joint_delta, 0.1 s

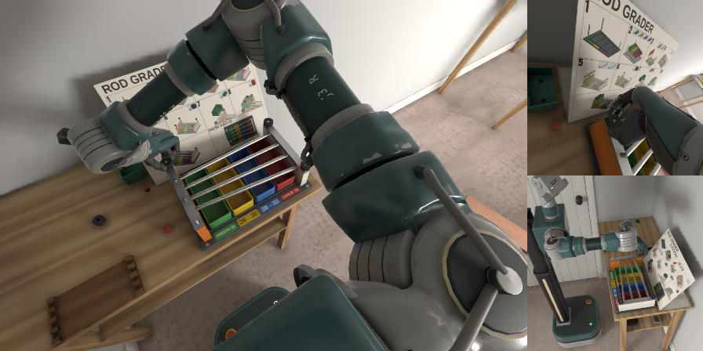R joints 100 12 -118 99 -112 88 -44, 540 -3 132, 1 1 -100, 70 -72 0, 19, tips 10 29 124, 24 60 124, 7 65 126, -10 43 56, -22 42 51. Torso joints 701. Base. Head -32 59. Camera 112 -36 627, 44 -28 -85, -53 -85 0

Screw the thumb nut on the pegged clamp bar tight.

R465453534386610607642485t510529490i498492497m498482493r500500500l500500500 B500500500
